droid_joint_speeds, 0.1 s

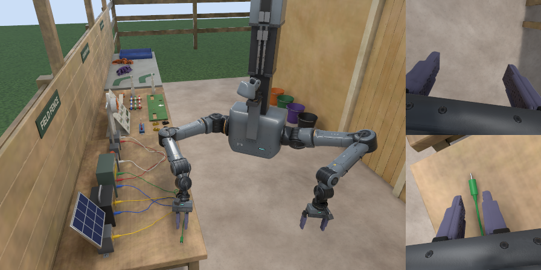R joints 91 39 -93 87 -58 -14 -66, 671 -181 60, 52 19 -83, 34 -94 0, 28. L joints -28 111 15 124 -60 4 -24, 395 402 23, 14 -6 -99, 37 -92 11, 94. Torso joints 324. Base. Camera 1529 292 1127, -80 -34 -50, -39 92 0

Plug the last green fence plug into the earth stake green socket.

[-0.13, -0.20, -0.06, -0.38, 0.20, 0.08, -0.25, 0.70, 0.00, 0.00, 0.00, 0.00, 0.00, 0.00, 0.00, 0.00, 0.000, 0.000, 0.000, 0.00]
